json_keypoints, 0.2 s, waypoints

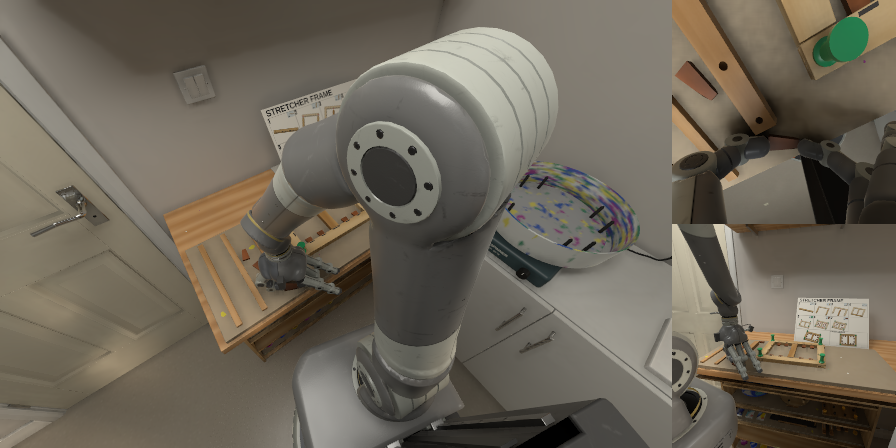R 352 135 21, -1 -2 -100, -27 -96 2, 32, tips 0 -29 158, 30 125 157, 0 27 160, -30 125 157. Camera 11 130 690, 59 -22 -78, -35 -94 0
{"arm": {"points": [353.1, 137.1, 141.1, 359.0, 159.8, 20.5, 345.0, 109.4, 21.7], "thumb": [0.0, -29.0, 158.3], "index": [30.3, 124.7, 157.0], "middle": [0.0, 26.7, 160.2], "ring": [-30.3, 124.5, 157.0]}}

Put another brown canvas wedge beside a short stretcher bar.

{"arm": {"points": [353.4, 137.1, 141.5, 357.4, 152.6, 21.1, 347.9, 116.6, 22.0], "thumb": [0.0, -27.1, 157.3], "index": [30.3, 117.4, 163.2], "middle": [0.0, 23.0, 158.4], "ring": [-30.3, 116.1, 163.9]}}
